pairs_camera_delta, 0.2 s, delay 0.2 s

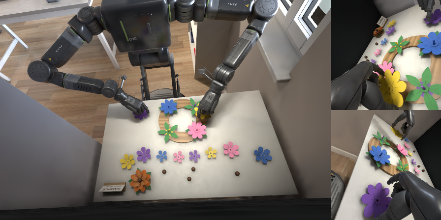R -150 0 969, 12 48 87, 94 24 -26, 62, tips 15 -5 125, 15 99 125, 7 43 74, -10 40 66, -21 39 59. L 204 2 868, 12 48 87, 62 -72 31, 53, tips 15 0 124, 15 -92 125, 6 -44 69, -10 -41 61, -22 -40 55. Base. Camera 868, -12 -48 -87

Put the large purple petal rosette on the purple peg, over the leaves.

R: position x=+0 y=+0 z=+0 grip=-1 thumb thumb_x=+0 thumb_y=+0 thumb_z=+0 index index_x=+0 index_y=+0 index_z=+0 middle middle_x=+0 middle_y=+0 middle_z=-1 ring ring_x=+0 ring_y=+0 ring_z=+0 little little_x=+1 little_y=+0 little_z=+0 | L: position x=-102 y=+45 z=-10 rotation rx=+0.8 ry=+2.1 rz=+3.7 grip=-15 thumb thumb_x=+0 thumb_y=-5 thumb_z=+0 index index_x=+0 index_y=+5 index_z=+0 middle middle_x=+0 middle_y=+0 middle_z=+0 ring ring_x=+0 ring_y=+0 ring_z=+0 little little_x=+1 little_y=+0 little_z=+0 | base forward=+0 left=+0 turn_left=+0.0
